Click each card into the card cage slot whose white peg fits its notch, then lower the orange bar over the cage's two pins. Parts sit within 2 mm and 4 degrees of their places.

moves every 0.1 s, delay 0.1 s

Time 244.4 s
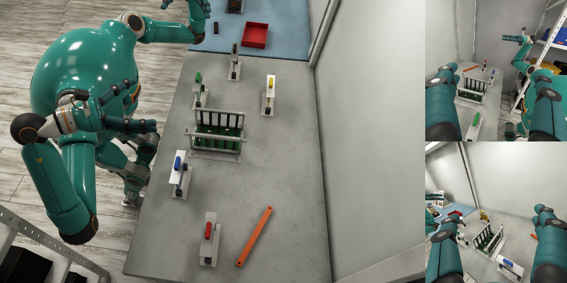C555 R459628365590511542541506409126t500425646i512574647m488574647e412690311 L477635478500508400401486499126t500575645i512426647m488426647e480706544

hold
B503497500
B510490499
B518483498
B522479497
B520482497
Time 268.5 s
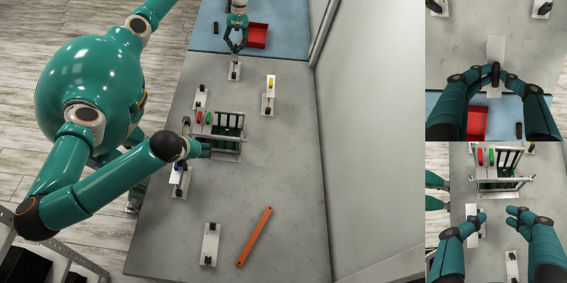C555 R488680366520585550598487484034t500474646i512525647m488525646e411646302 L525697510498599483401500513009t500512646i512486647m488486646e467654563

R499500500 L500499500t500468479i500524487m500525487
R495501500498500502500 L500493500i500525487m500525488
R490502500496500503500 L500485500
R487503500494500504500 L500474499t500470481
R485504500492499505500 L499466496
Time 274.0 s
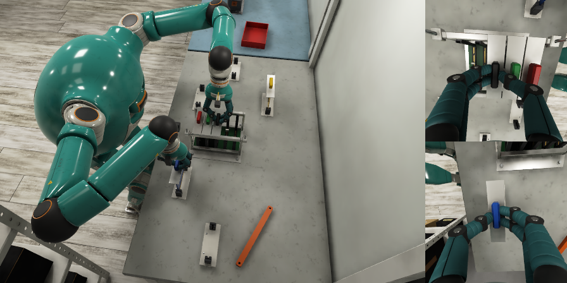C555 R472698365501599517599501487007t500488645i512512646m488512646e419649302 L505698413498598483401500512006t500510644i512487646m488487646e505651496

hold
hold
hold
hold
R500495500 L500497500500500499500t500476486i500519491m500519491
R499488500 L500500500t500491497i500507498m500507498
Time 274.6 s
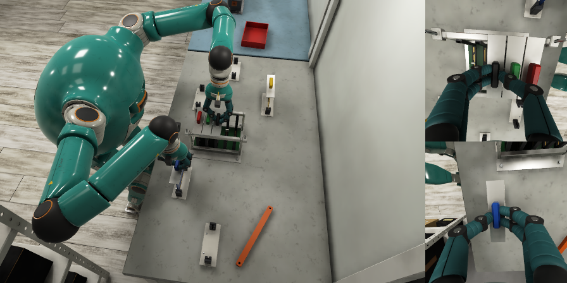C555 R472697365501599517599501487007t500488645i512512646m488512646e419649302 L505698412499599483401501512006t500510644i512487646m488487646e505650496

R499481500 Lt500501500i500499500m500499500
R500475500 L500499500t500502500i500498500m500498500
R503468503 L500494500t500503499i500497499m500497499
R508463507e524496506 L500488501t500503500i500496500m500496500
R513464513 L502480502497500497500t500513500i500490500m500490500
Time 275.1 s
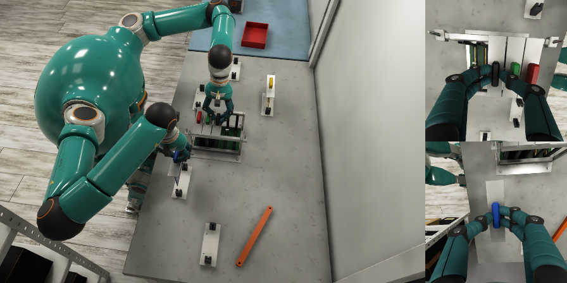C555 R474682366502599517599500487007t500488645i512512646m488512646e425648303 L505695412499599483401501512013t500514645i512484646m488483646e505649496

R518467519 L505475505494500493500i500492501m500492501
R521470523 L512476513492500489500
R523472524 L521481521490500487500t500504500i500497500
R525476526 L530488528489500486500
R527481529e534486525 L536494532489501487500m500499500
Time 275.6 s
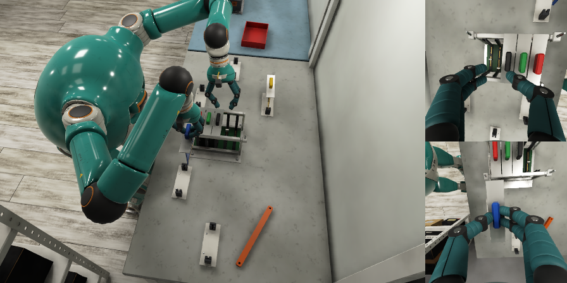C555 R485666378501599516599501487006t500488645i512512646m488512646e448645314 L514684421519593468403523510033t500526645i512475647m488476647e502646512

R528489530e529484526 L539497534491501489500
R529494530e527488526 L540499535494500492500
R530497531e528492528 L541499534498500497500
R530499531e524489529 L542499534502500502500
R530500531e521489529 L541500534506500507500
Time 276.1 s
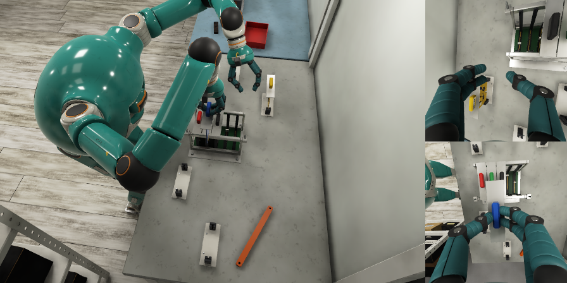C555 R501663395501599516599501487006t500488645i512512646m488512646e463638329 L536682439528588460406533509034t500526645i512475647m488475647e497651530

R530501530 L540501533509500511500
R528507528 L538503529511500513500
R524514525 L535506525512500514500
R515518516 L527509520511500513500
R506518506 L520512515509500510500
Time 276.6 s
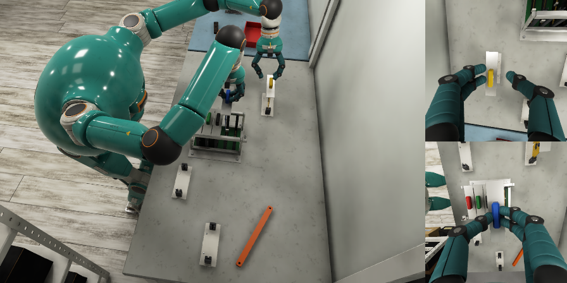C555 R514668410501599516599501487006t500488645i512512646m488512646e473639343 L555685455505597477401508513034t500526645i512475647m488475647e502651519

R501514501 L512512509507500506500
R500508500 L506512505504500503500
hold
L501503501
R499500500
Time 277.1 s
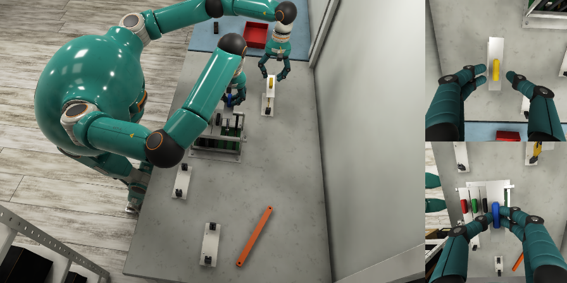C555 R514672410502599516599500487006t500488645i512512646m488512646e473641342 L558689458498599483401501513034t500526645i512475647m488475647e503652513

hold
L500501499t500496500i500504500m500505500
R500503500 L500505499500499500500i500505500
R499506500501500501500 L500510499500499501500t500496500m500505500
R499509500 L500513500t500496500i500505500m500505500
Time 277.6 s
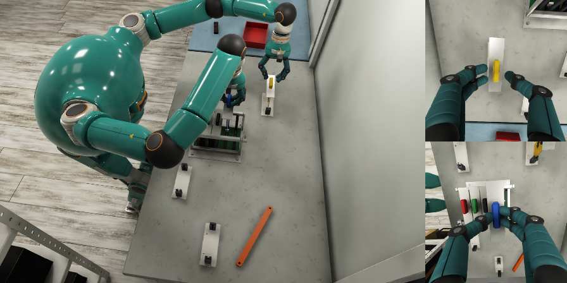C555 R514674410501599517599501487006t500488645i512512646m488512646e473642341 L558691458498599483401500512026t500523645i512479647m488479647e504653513

R500511500500500501500 L500513500t500496500i500505500m500505500
R500515500 L500511501t500496500i500505500m500505500
R500519501 L500508500t500496500i500505500m500505500
R500524500e499508494 Lt500496500i500505500m500505500
R500528499 L500501500t500496500i500505500m500505500
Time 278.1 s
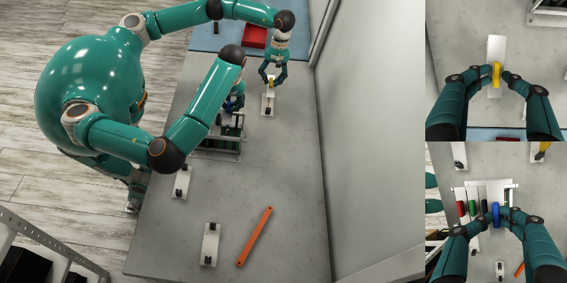C555 R514683410500599517599502487006t500488645i512512646m488512646e474646339 L558696458498599483401500512014t500517645i512485647m488486647e504655514

R500528500 Lt500496500i500505500m500505500
R500527500 Lt500501500i500505500m500501500
R500523500 Lt500499500i500501500m500501500
R500519500 Lt500487495i500509496m500510496
R500515500 Lt500474487i500518491m500519491
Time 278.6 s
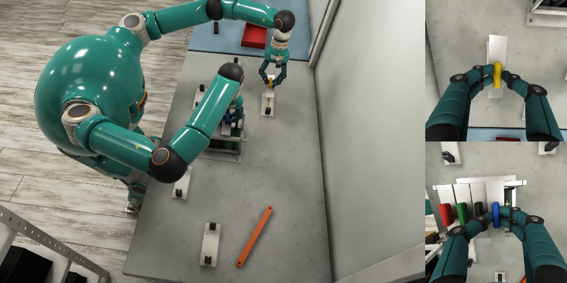C555 R513697410500599517599502487006t500488645i512512646m488512646e474652337 L558696458498599483401500512010t500516646i512489647m488489647e504655514

R500513500t500530481i500475487m500475487 Lt500467480i500525486m500526486
R500511500
R500513500 Li500525487m500526486
hold
hold
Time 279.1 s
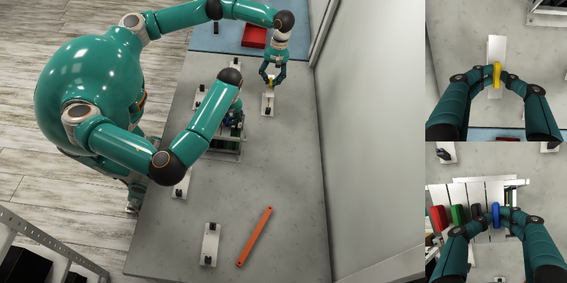C555 R513699410502598517599501487006t500489644i512512646m488512646e474654336 L558696458498599483401500512006t500513645i512490646m488489646e504655515

R500507500
R500501500
R500498500
R500495500
R500494500
hold
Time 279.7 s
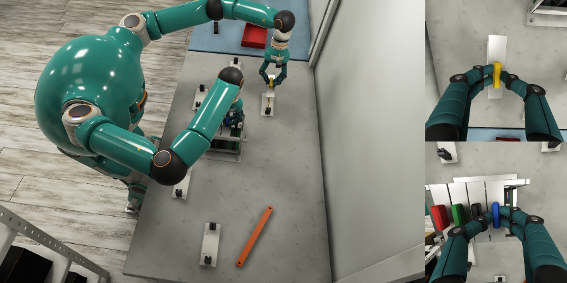C555 R513699410500599517599502487007t500488644i512512646m488512646e474654337 L559696458498599483401500512006t500513645i512490646m488489646e504655515

hold
hold
hold
L498500500
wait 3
R500498500t500517492i500487495m500487495 L499496500
R500500500t500501500i500499500m500499500 L499492500
Rt500499500i500501500m500501500 L499487500
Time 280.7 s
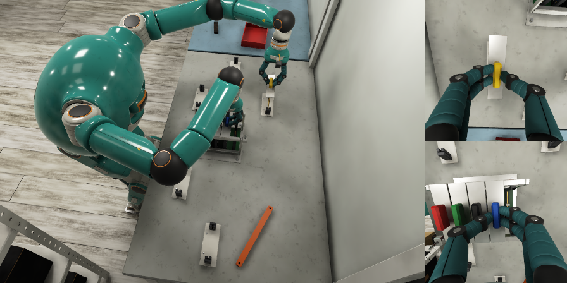C555 R513699410501599517599502487007t500488645i512512646m488512646e474654337 L558696458498599483401500512006t500513645i512490646m488489646e504655514

R500499500t500498500i500503500m500503500 L500485500
R499495500t500497499i500504499m500504499 L500481500
R499489499500500500500t500492500i500509500m500508500 L499479500
R500482497501501498500t500484500i500514500m500514500e495488497 L498476498
R500477494502502495500t500487500 L496474495t500470482i500526486
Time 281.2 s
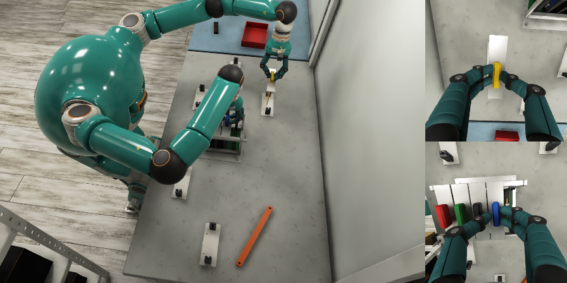C555 R514695410501598517599501487020t500481645i512518646m488518646e473651336 L558686458498599483401500512006t500513644i512489646m488489646e503650512

R502476482503502490500t500492500 L493474490
R504479469504503486500t500497500i500504500 L490476486
R506486458505504485500 L488477484
R508493453506504485500 L488479484
R509497451506504486500 L487481483
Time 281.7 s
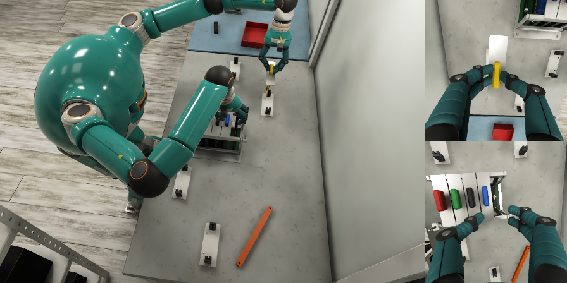C555 R517685395524594524596481481041t500470645i512529646m488528646e458650320 L553673452498599483401500512006t500513644i512489646m488489646e503643507

R509498450505505487500 L487482482
R508498450504505489500 L486483481
R509498451504506491500e460499480 L485484480
R510499451504506494500 L484487479e496490490
R510499451503506496500 L483490479
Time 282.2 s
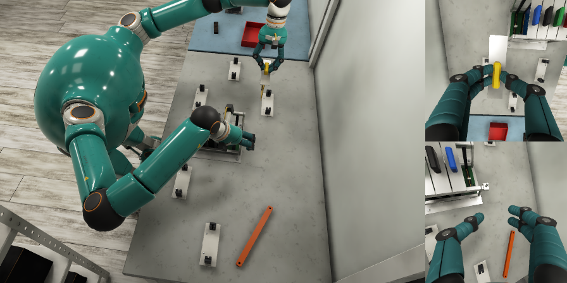C555 R523683369545584530588464469042t500470645i512529646m488529646e437651306 L546664441498599483401500512006t500513644i512489646m488489646e502638500

R510498451502506498500 L483493478
R510498451501506501500 L483496477
R510498452500506503500 L483497477
R510499452499506505500 L482499477
R510502452498506508500 L482500477
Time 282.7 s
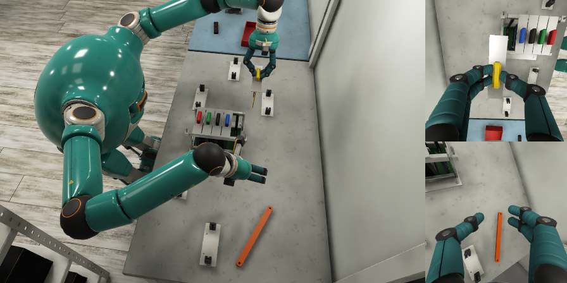C555 R529682342547584527585466459042t500470645i512529646m488529646e432652304 L537661429498599483401500512006t500513644i512489646m488489646e501636494

R511508454497506510500 L483500477
R510520461495506512500 L483500477
R508532469494506514500 L483501477
R506540479494505515500e525506511 L483503478
R505545487493504515500 L484507480
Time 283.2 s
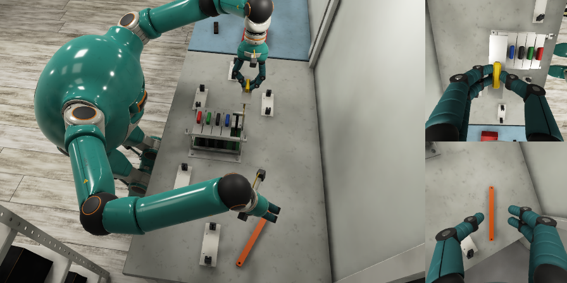C555 R534693321530594517586481452042t500470645i512529646m488529646e444655309 L527662416498599483401500512006t500513644i512489646m488489646e500636487

R503544494492504515500 L487512484
R502542497493504515500 L492515489
R502538499494503514500 L496515495e502504502
R502532500494503512500 L499513499
R501523501496502507500 L500509500t500471483i500527485m500527486
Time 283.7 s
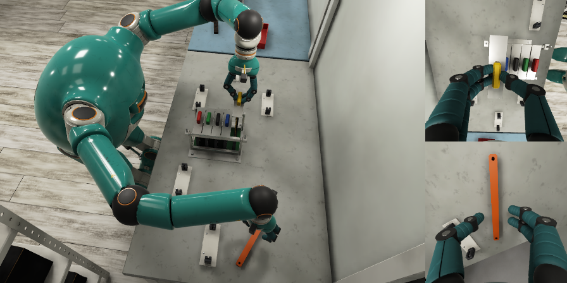C555 R535715318504600503585498448042t500470645i512529646m488529646e458662317 L522669410498599483401500512006t500513644i512489646m488489646e501638486

R500516501498501503500 L500506500
R500509500499500501500
hold
hold
hold
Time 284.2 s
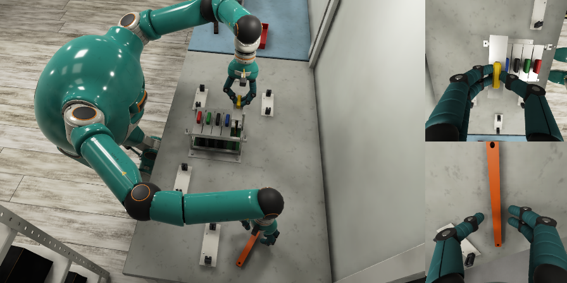C555 R535721318499600500585501447042t500470645i512529646m488529646e460664318 L522671410498599483401500512006t500513644i512490646m488489647e502639486

L500500500
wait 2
L501500500
hold
L500500500
hold
Rt500504500i500496500m500496500
R500504500500500501500i500495500 L500503501500499499500
R500509501t500504500m500496500 L500506501
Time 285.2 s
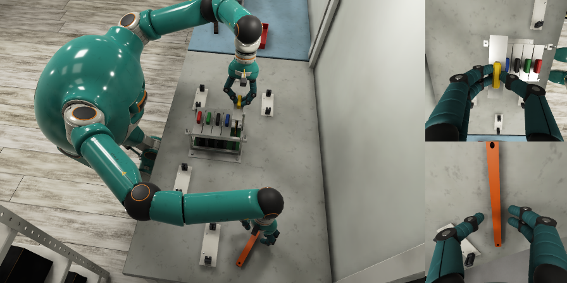C555 R535721318499600500585501447039t500472645i512527646m488527646e460664319 L523671410498599483401500512006t500513644i512490646m488489647e502639486

R500512501t500504500i500495500m500496500 L500509500
R500512501t500504500i500495500m500496500 L500511500
R500510500t500504500m500496500 L500515500
R500507500t500504500i500495500m500496500 L500519501
R500503500t500504500i500495500m500496500 L500524501
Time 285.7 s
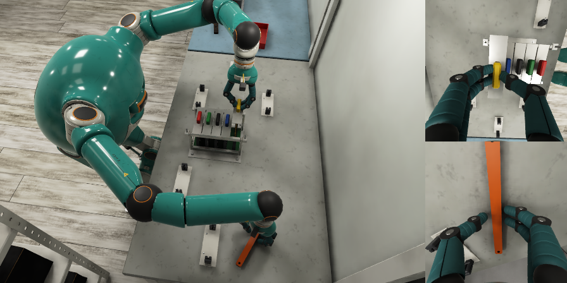C555 R535727318498600500585501447027t500477645i512521646m488522646e460666319 L523678410499599483401501512006t500513644i512490646m488489647e503643488

Rt500504500m500496500 L500527500
R500500500t500504500i500495500m500496500 L500528500
Rt500504500i500495500m500496500 L499527500
Rt500504500i500501500m500496500 L499523500
Rt500504500i500501500m500496500 L500518500
